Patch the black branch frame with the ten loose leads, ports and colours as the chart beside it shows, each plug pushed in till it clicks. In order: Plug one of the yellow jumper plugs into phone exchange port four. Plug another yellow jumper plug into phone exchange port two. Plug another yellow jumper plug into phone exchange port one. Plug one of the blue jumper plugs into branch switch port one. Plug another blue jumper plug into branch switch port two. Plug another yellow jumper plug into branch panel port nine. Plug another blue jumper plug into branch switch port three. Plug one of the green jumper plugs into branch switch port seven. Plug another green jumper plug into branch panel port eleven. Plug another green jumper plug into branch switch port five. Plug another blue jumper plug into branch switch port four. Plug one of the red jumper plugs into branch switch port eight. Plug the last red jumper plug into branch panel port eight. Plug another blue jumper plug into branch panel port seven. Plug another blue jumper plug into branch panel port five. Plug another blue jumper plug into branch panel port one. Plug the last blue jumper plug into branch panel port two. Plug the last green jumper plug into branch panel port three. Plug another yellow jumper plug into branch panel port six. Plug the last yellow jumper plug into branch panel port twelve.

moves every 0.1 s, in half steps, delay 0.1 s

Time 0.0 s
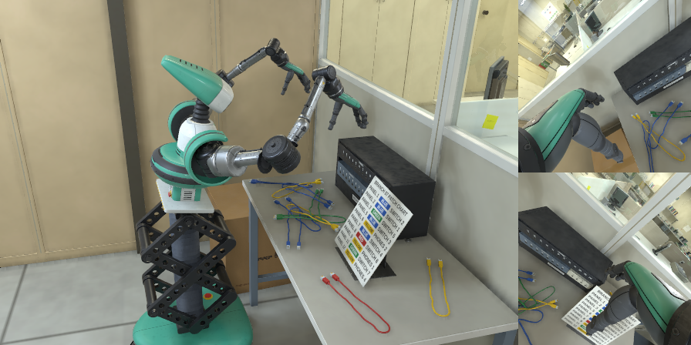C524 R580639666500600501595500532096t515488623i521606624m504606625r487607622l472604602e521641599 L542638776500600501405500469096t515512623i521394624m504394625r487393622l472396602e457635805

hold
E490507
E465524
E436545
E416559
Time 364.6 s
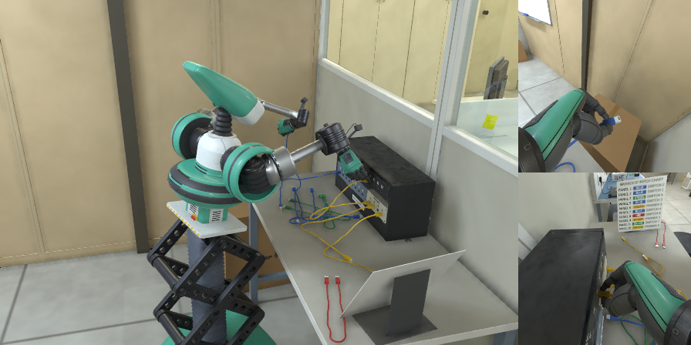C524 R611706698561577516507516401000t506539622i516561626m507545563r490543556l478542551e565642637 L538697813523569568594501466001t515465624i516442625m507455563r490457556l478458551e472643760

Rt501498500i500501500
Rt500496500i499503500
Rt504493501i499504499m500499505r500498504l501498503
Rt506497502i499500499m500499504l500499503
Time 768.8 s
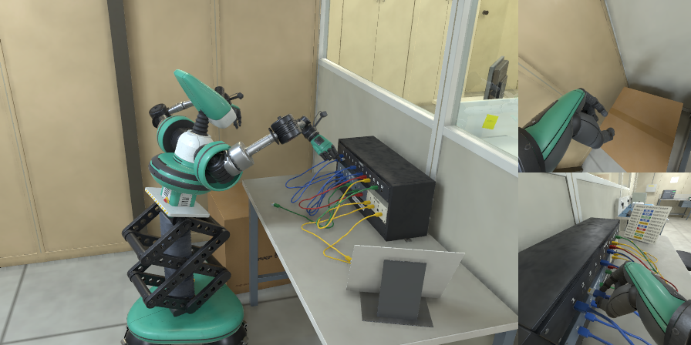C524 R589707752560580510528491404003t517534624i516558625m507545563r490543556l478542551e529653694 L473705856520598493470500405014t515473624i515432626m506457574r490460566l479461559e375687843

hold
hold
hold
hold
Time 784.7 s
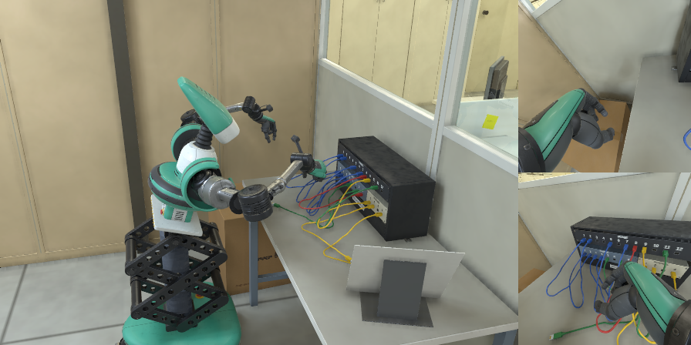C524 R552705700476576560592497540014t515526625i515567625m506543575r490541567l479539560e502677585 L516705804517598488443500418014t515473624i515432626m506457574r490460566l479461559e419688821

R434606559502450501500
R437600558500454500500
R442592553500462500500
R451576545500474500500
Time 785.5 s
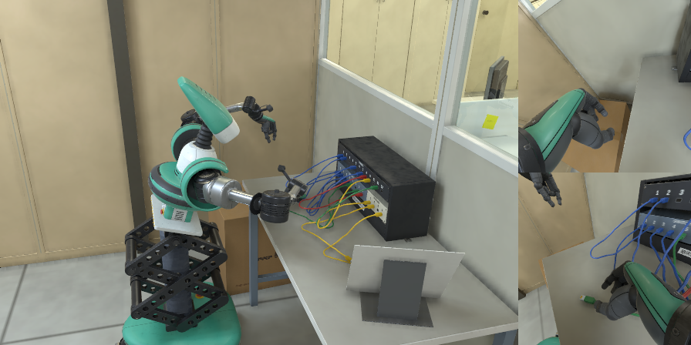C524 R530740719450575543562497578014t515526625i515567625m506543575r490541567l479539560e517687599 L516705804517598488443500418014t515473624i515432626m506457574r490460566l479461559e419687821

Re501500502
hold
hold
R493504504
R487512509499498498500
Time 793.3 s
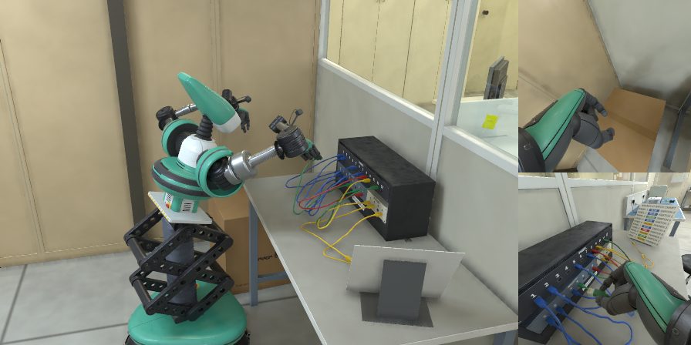C524 R565699736559576527545497411000t517536624i517559625m507545563r490543556l478542551e533655664 L484705841520598492466500406014t515473624i515432626m506457574r490460566l479461559e386688833

hold
hold
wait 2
R513496505500506500500e494488510
R530494513500510500500e488478525
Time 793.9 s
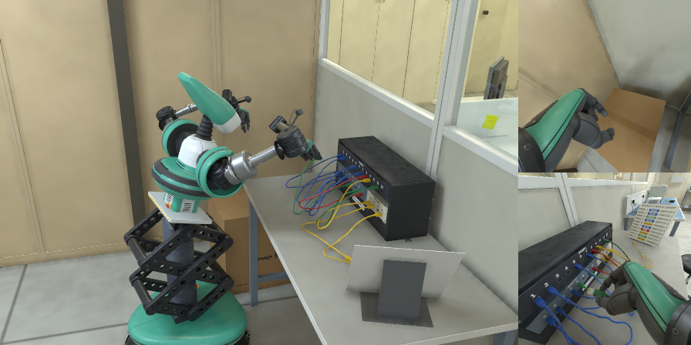C524 R565699736559576527545497411000t517536624i517559625m507545563r490543556l478542551e533655664 L484705841520598492466500406014t515473624i515432626m506457574r490460566l479461559e386688833

R552494523500516500500e484472544
R566496529500520500500e489482556
R574506529501520498500
R571522525501516498500
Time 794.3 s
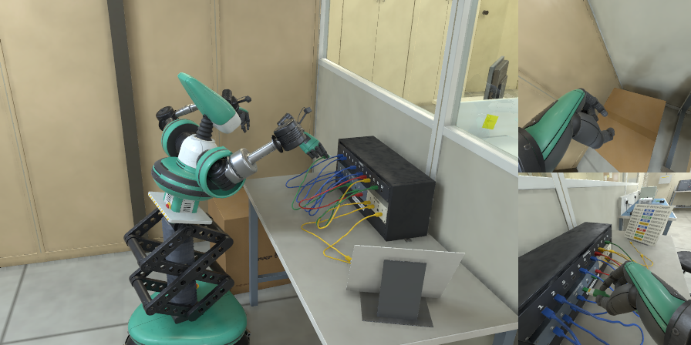C524 R574698740561576520535497406000t517536624i517559625m507545563r490543556l478542551e531651672 L484705841520598493466500406014t515473624i515432626m506457574r490460566l479461559e386688833

R557532517
R542534511
R525528505
R514518504498500499500
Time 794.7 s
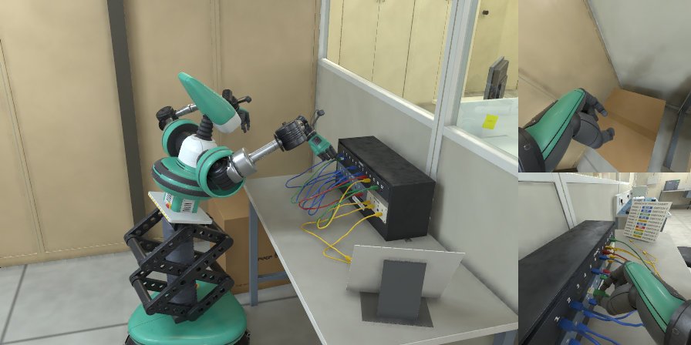C524 R587704744563576516528497404000t517536624i517559625m507545563r490543556l478542551e533655680 L484705841520598492466500406014t515473624i515432626m506457574r490460566l479461559e386688833

R506510501
R502504501500500500500
hold
hold
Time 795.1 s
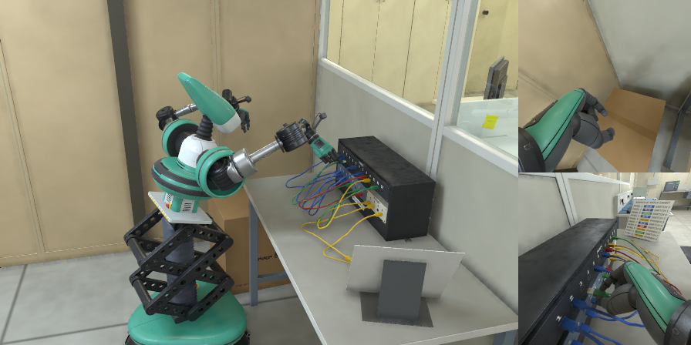C524 R589707745563576515528496404000t517536624i517559625m507545563r490543556l478542551e533657682 L484705841520598492466500406014t515473624i515432626m506457574r490460566l479461559e386688833

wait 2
R502498501
R509496501500504507500
R513496501499506513500
R515498502500506512500
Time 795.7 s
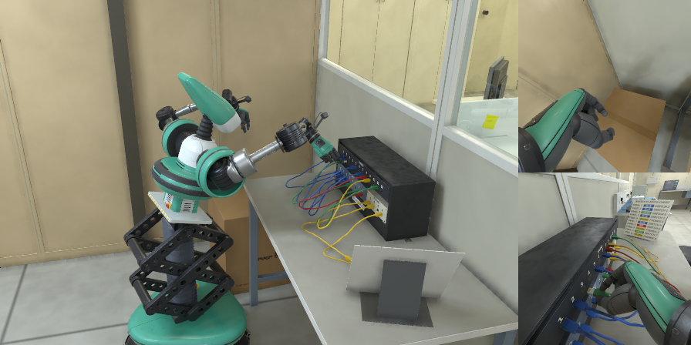C524 R590706745561578515526498403000t517536624i517559625m507545563r490543556l478542551e533657682 L484705841520598492466500406014t515473624i515432626m506457574r490460566l479461559e386688833

R512500503
R511498502
R510498503
R510498503
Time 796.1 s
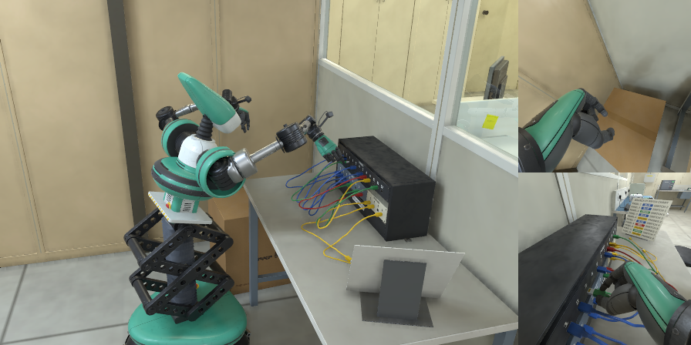C524 R592706745558580513524499403000t517536624i517559625m507545563r490543556l478542551e533658684 L484705841520598492466500406014t515473624i515432626m506457574r490460566l479461559e386688833

R508500502
R509498501
R509498501
hold
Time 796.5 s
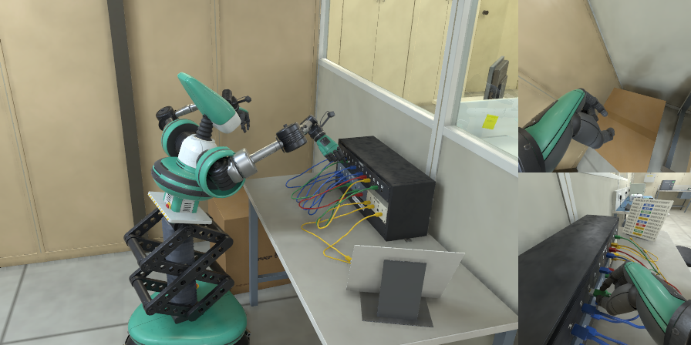C524 R594706746558580513524498403000t516537624i517559625m507545563r490543556l478542551e533659685 L484705841520598492466500406014t515473624i515432626m506457574r490460566l479461559e386688833

hold
R503502502
hold
hold
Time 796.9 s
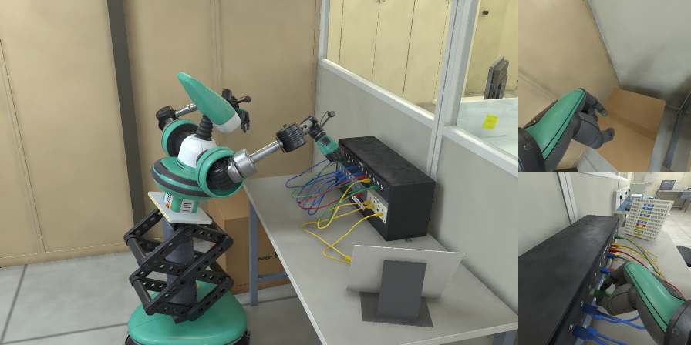C524 R594706746558580513524498403000t516537624i517559625m507545563r490543556l478542551e533659685 L484705841520598493466500406014t515473624i515432626m506457574r490460566l479461559e386688833

R511502504503504499500
R518504508506508501500t504528487i504471485
R522504510508510502500t505529486i505469484
R523502509506510501500
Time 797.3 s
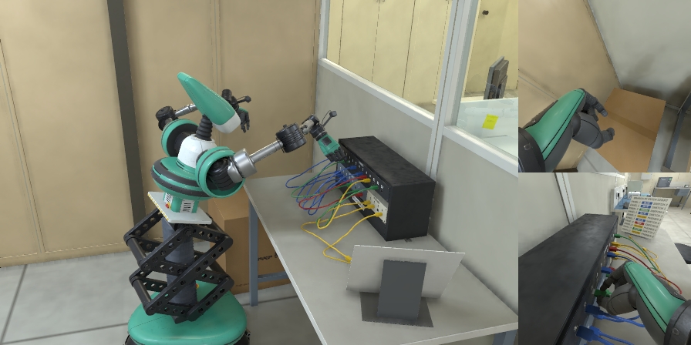C524 R595706746558580513521501402000t515537624i517560625m507545563r490543556l478542551e533660687 L484705841520598493466500406014t515473624i515432626m506457574r490460566l479461559e386688833

R526504511507508500500
R528506512507508500500t505530486i506469485
R524506511506506501500
R520506509
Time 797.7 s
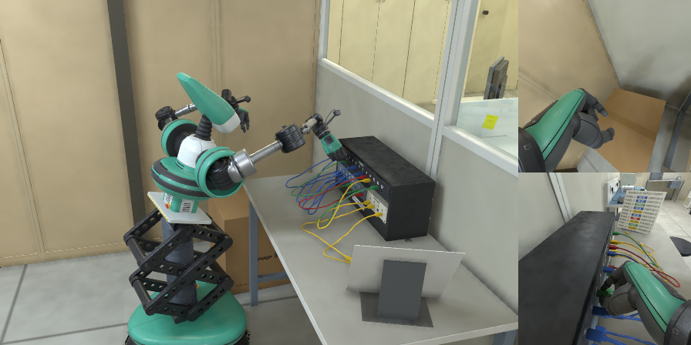C524 R598706747558580512514505401000t510540623i515561626m507545563r490543556l478542551e533661690 L484704841520598493466500406014t515473624i515432626m506457574r490460566l479461559e386688833

R519508507503500499500
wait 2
R517508507
hold
R515508506t508520491i505474489
R507508504t503507498i502490497
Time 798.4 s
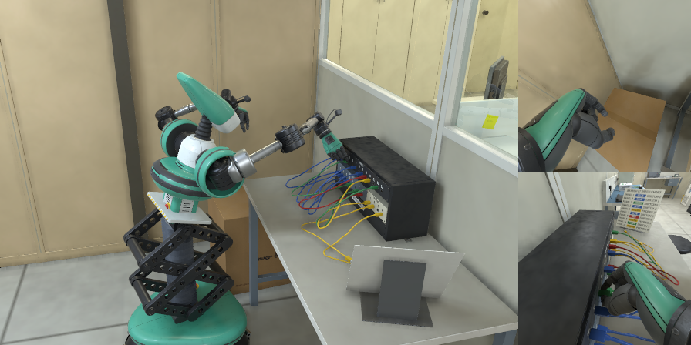C524 R598706748558580513513506401000t508541622i515562626m507545563r490543556l478542551e533662691 L483704841520598493466500406014t515473624i515432626m506457574r490460566l479461559e386688833

R497508501t500499500i500500499
Rt500498500i500501500
R500506500t500498500
Rt500497500i500501500
